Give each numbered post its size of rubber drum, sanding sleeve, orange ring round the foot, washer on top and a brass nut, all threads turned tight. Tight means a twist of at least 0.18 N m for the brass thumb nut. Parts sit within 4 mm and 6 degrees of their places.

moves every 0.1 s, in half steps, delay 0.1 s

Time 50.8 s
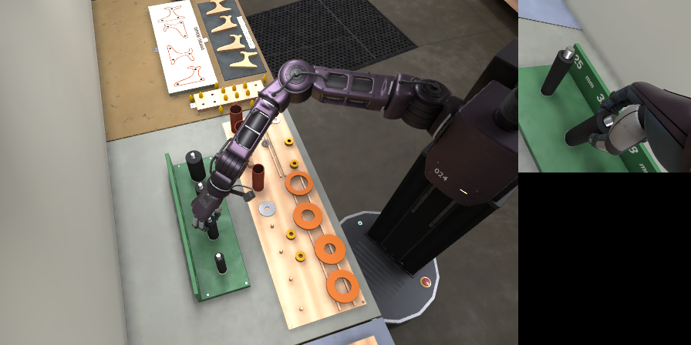C558 R473732349501600500424501435025t513521604i521558605m506558605r492534548l482534543e530665413

Rt501509498i499495499m500496499
Rt500501500i500500501m500499500
R504498501t500498500i500502500m500502500
Rt500496500i500504500m500504500
Rt500492500i500507499m500507500r500500502l500500501
Ri499507500m500508500
Rt500496500i499504500m500504500r500499505l500499504
R502498499r500500503
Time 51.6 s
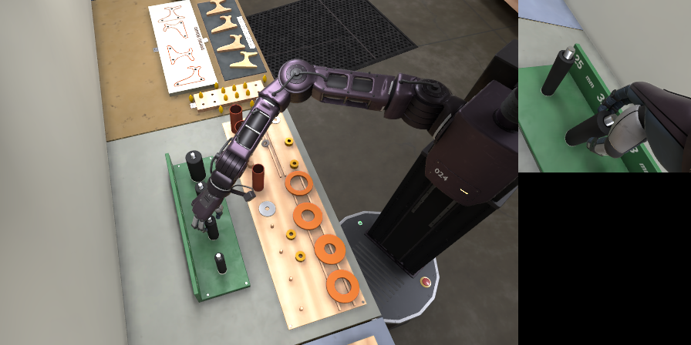C558 R473732349501600500424501435041t513513604i520566605m506567605r492534549l482534544e530665414

Rr500500502
Rr500500502
Rl501500501
hold
Rr500500502l500500501
R502494499l500500501
R502478499l500500502
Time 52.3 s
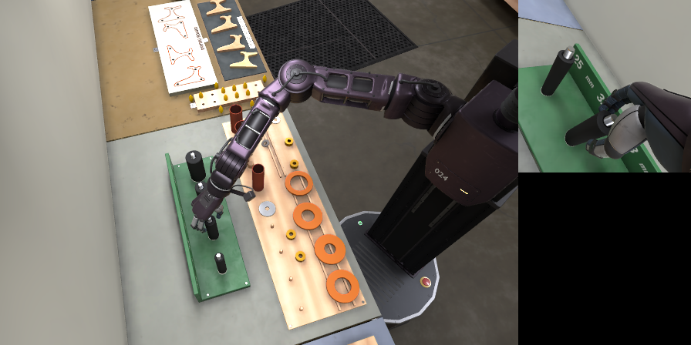C558 R473731349501600500424501435041t513513604i520567605m506567605r492534555l482533548e530665414

R504460501t500496500i500503500m500503500e502480508
R507444504e504476515
R514438513e507474525
R531450535
R547466561
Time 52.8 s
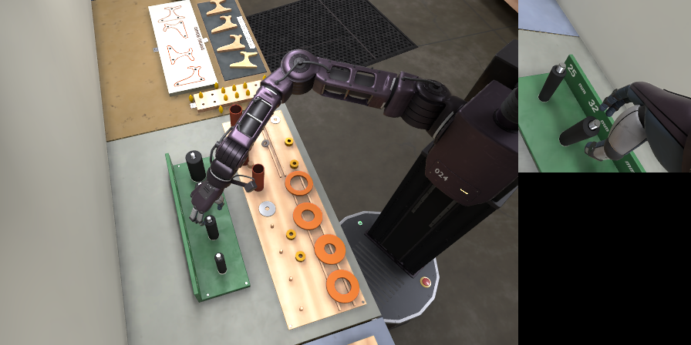C558 R476719352500600500424501435048t513509604i520569605m506569605r492534555l482533550e532659420

R560486578
R566498583
R566508583500500500500
R566514583
R566518583
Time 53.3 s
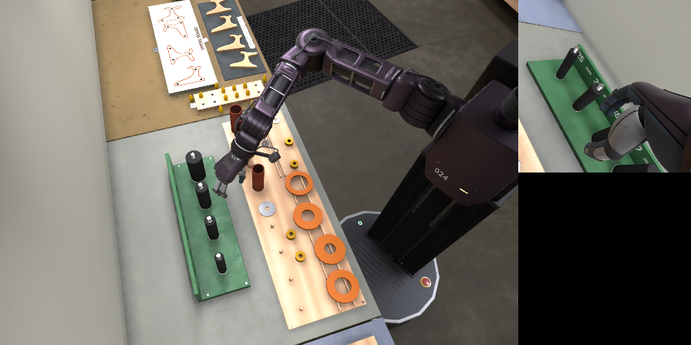C558 R491719373500600500424500435048t513509604i520570605m506569605r492534555l482533550e545664444

R565518581
R559518574
R550516563e568524553
R536516544e550522535
R522514525500500500500
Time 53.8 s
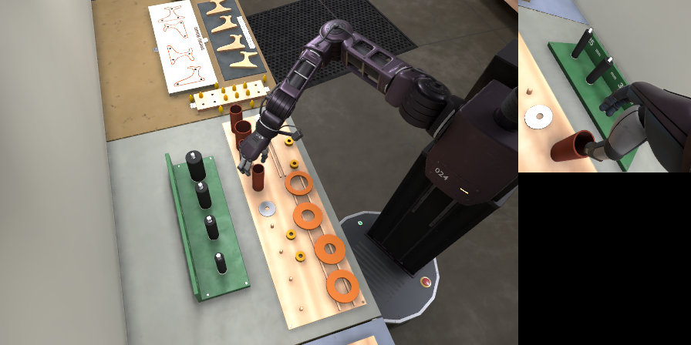C558 R505723390500600500424500435048t513509604i520570605m506569605r492534555l482533550e562670459

R512510511
hold
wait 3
R499500498
R498500499
hold
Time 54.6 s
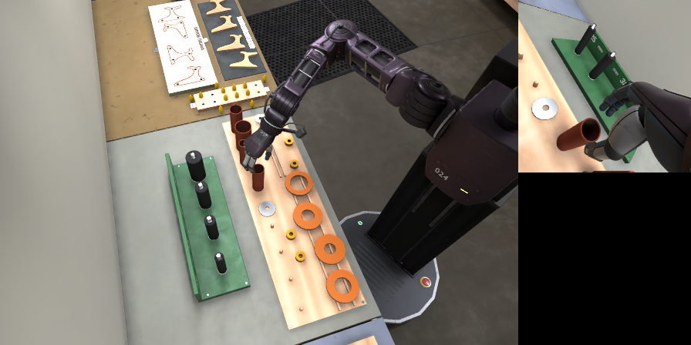C558 R506725392500600500424500435048t513509604i520570605m506569605r492534555l482533550e564671460

R499500496
hold
R501500498
hold
R501506498
R501520498
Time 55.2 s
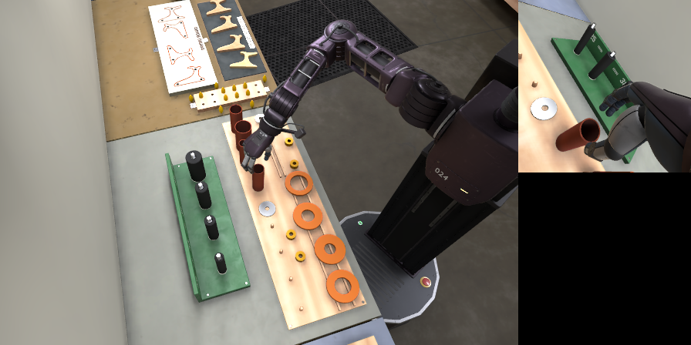C558 R506725392500600500424500435048t513509604i520570605m506569605r492534555l482533550e563671460

R499532498t500505500i500495500m500495500
R499540498
R502538499t500503500i500499500m500499500
R502532499t500506500i500498500m500498500r500500499l500500499
R501520498t500501500r499500500l501500500
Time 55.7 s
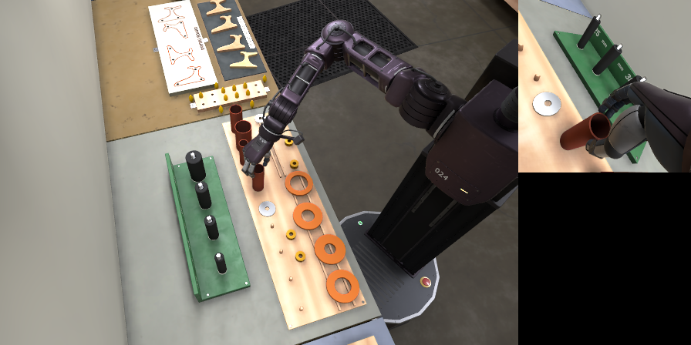C558 R506733392500600500424500435041t513513604i520566605m506566605r492534555l482533550e561670459

R501510498t500504500i500496500m500497500r500500499l500500499
Rt500499500i500499500m500499500r500500501l500500501
hold
Rt500499500i500494500m500495500
Ri500494500
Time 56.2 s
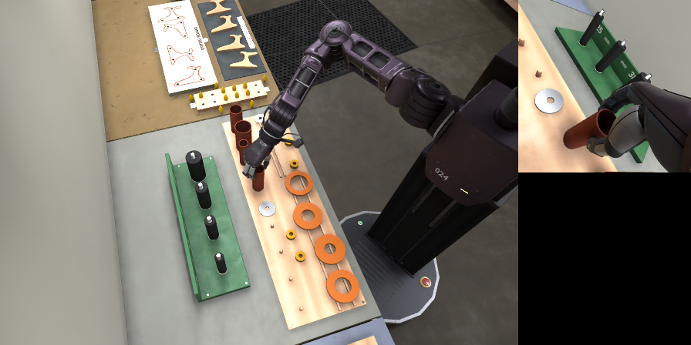C558 R506735392500600500424500435036t513514604i520563606m506563605r492534556l482533550e561670458

Ri500494500
Rt500503500i500498500m500499500r500500499l500500499
Rt500506499i499498499m500499499r500500498l500500498
Rr500500497l501500498
Rt500506499i499496499m500497499l501500498
Ri500495499r500500498l501500498
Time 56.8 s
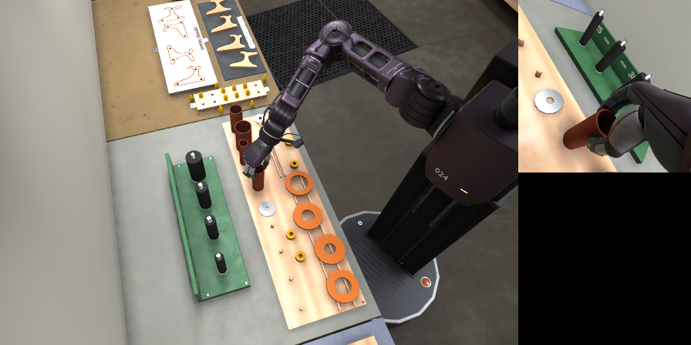C558 R506735392500600500424500435032t512516604i520561605m506561605r492534553l482533548e561670458

Rr500500498l500500498
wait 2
R502480499
R499460496
R491444484500500500500t501505500m499496499r500501499l500501499
R480438466
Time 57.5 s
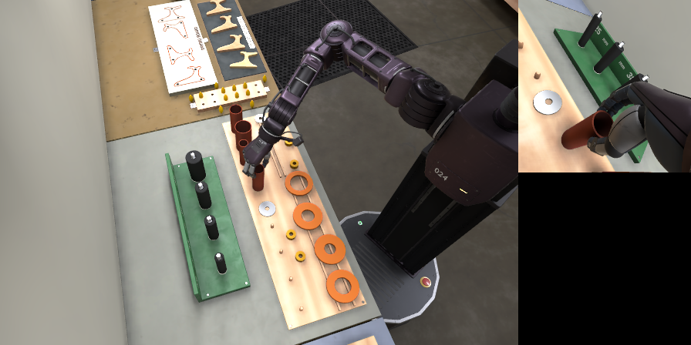C558 R505731392500600500424500435032t512515604i520560605m506560605r492533551l482533546e561670459

R465436446t501507499m500499500
R454440434t500504499i500499500m500499500
R450440429t500503501i500498501m500497501r500499505l500499505
R468460455i500497501
R488482481t500502501i500497501m500496501r500500504
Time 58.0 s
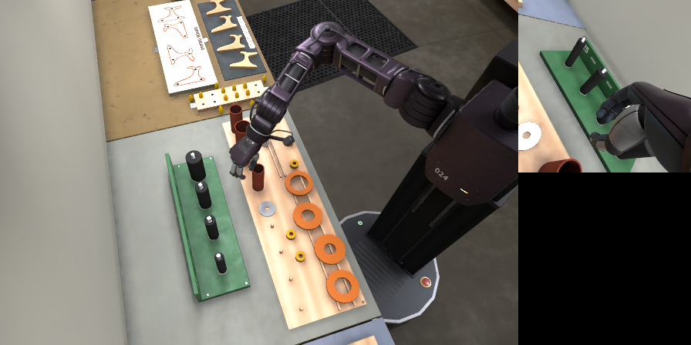C558 R495715378500600500424500435020t513523604i520555605m505556605r492534553l482533548e549665448

Rt500505500i500495500m500495500
Rt500506500i500494500m500495500
Rt500506500i500493500m500494500
R501500498t500505500i500494500m500495500
Rt500506500i500493500m500495500
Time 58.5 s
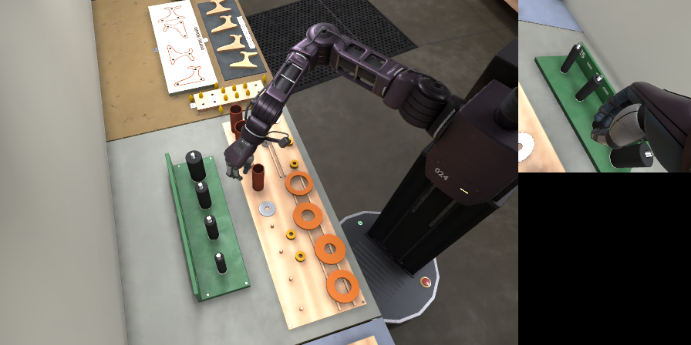C558 R494714377500600500424500435007t513529605i520548606m505549606r492534555l482533550e549665448

Rt500506500m500494500
R502492499t500489500i500512500m500512500
R502482499t500476500i502527500m500524500
R508484506i501524500
R518498518i499516499m500514499
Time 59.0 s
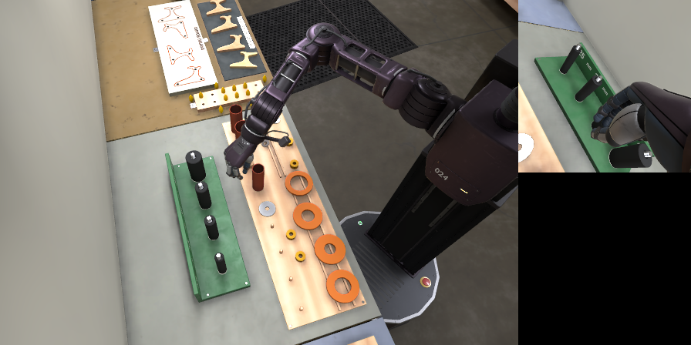C558 R494712377500600500424500435029t513519606i521560606m505561606r492534555l482533550e549665449

R529518535
R540534551
R543542554m500501500
R539542549
R529536535
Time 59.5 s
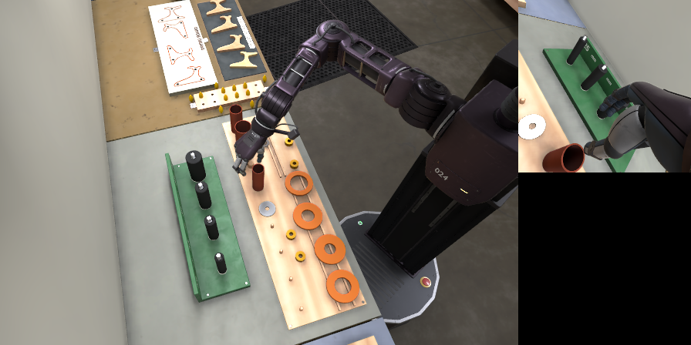C558 R502719388500600500424500435048t513509605i520570605m505570605r492534555l482533550e560668458

R518528520
R510518507
R505510503
R502502499
hold
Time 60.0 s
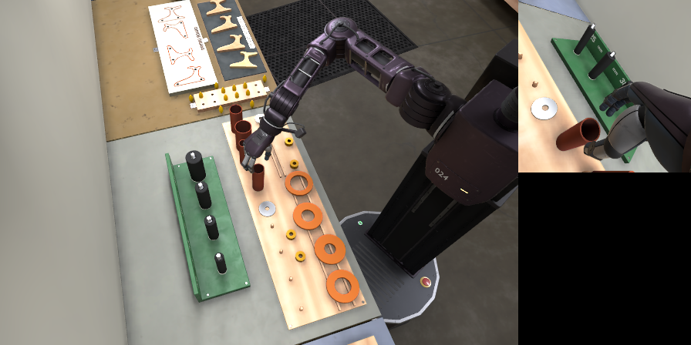C558 R506725392500600500424500435048t513509605i520570605m505570605r492534555l482533550e564669460

hold
hold
R501514496
R498528494t500504499i500495500m500495500
R499538496e492504494
R499540498t500505500i500495500e492506494
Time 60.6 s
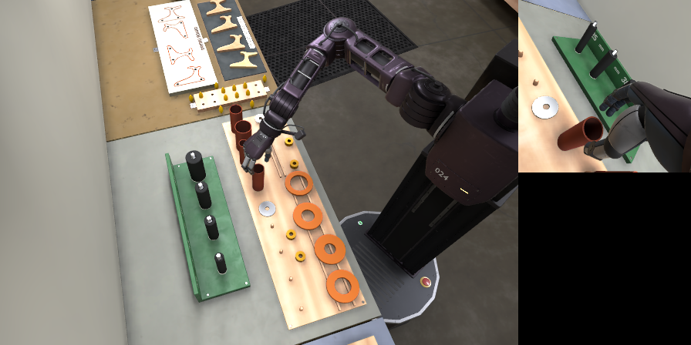C558 R506728392500600500424500435044t513511605i520568605m505568605r492534555l482533550e562669459

R501534498t500504500i500498500l501500499
R503526497t499501500
R502514499t500503500i500497500m500497500r500500499
Rt499500500i501500500m500499500r499500500
Ri500501500
